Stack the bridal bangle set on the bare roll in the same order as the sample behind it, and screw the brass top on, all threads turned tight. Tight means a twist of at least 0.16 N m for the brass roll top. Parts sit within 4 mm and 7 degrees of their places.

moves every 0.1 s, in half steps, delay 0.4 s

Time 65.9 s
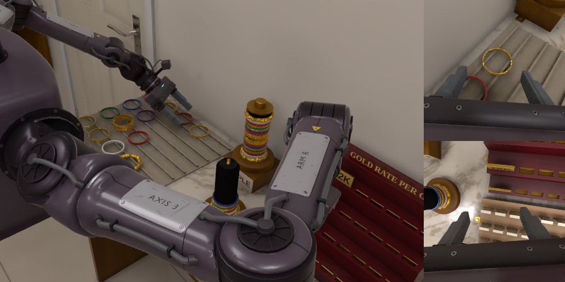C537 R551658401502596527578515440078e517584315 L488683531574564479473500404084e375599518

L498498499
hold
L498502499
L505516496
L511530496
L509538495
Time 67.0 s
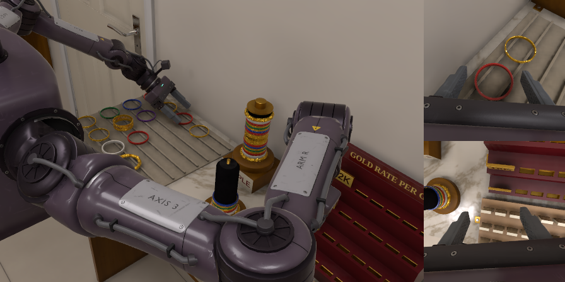C537 R552658401502596527578515440078e517584315 L488691537574564479473500404084e380604518

hold
L498500499500500500497
hold
L498498499500500500497
hold
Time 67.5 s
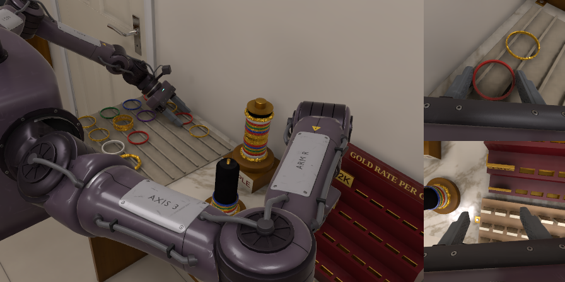C537 R551658401502596528578515440078e517584315 L488693537574564479473500404066e381604518

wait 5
L498478496e502482501
L497456490e489474501
L498432476e474466500
L501416460
L506414444
L511420430
L516432421500502500500
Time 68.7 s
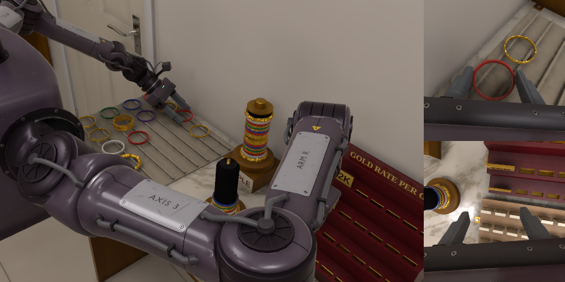C537 R552658401502596527578515440078e517584315 L488687535574564479473500404066e377599518

L519438416500504500500
L520446412500504500500
L520450409500504500500
L521456405500504500500
L523460404500504500500e530480503
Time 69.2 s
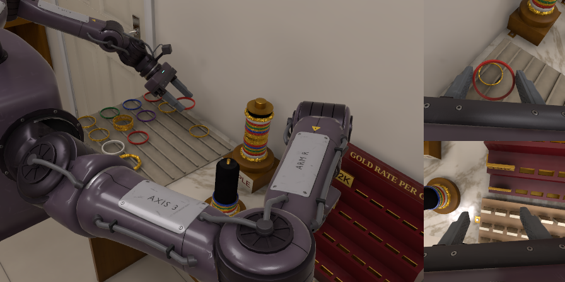C537 R551658401502596528578515440078e517584315 L491666518574564479472500404066e370592517

L525464403499506502500e543478503
L526466404498506499500e550480501
L527472402498504499500e556484500
L526476401500504500500
L526478401500504500500
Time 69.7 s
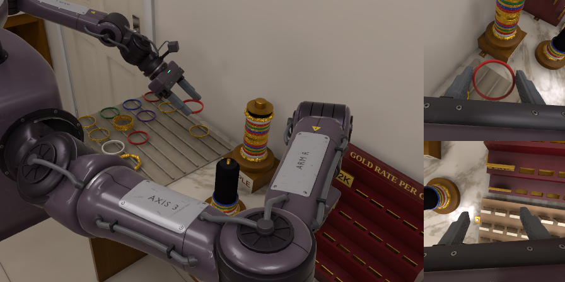C537 R551658401502596527578515440078e517584316 L498653492573564476469501405066e376587517

L529480401500504500500
L531486400
L533490402500502500500e588486477
L535496406e592488470
L536500411500502497500e587496466
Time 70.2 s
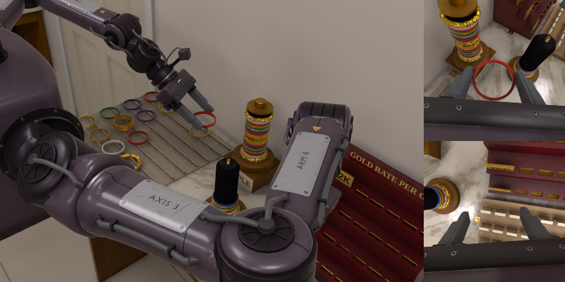C537 R552658401502596527578515440078e517584316 L506647465572564473465500406066e393583516

L531508433
L523510457
L510506480500500500500
hold
hold
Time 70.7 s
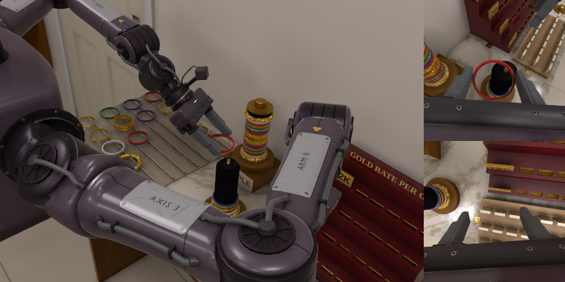C537 R552658400502596528578516440078e517584316 L516646439571564471463500407066e416581509

hold
hold
hold
L497500500
L496500502
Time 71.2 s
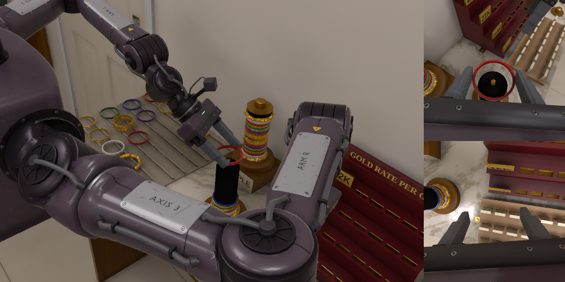C537 R552658401502596527578515440078e517584316 L519647435571564472463500407066e419581507

hold
hold
hold
L497516500
L497536500
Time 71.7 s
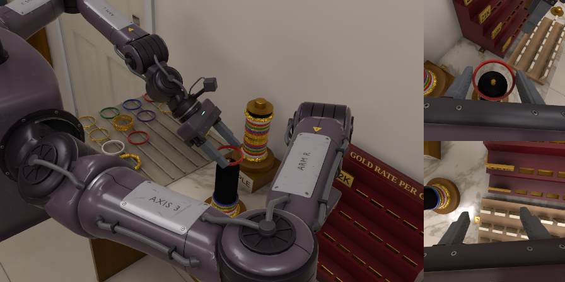C537 R552658401502596528578516440078e517584316 L519648435571564472463500407066e419582507

L497558500
L497572500
L497588500
L497594500e518552493
L497578500e515542494
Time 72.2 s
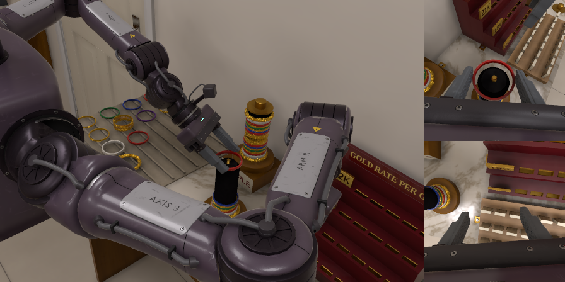C537 R552658400502596528578516440078e517584316 L519655435571564472463500407066e420586507

L497552500500500500518e511530493
L496526502
L496506499
L496500499
hold
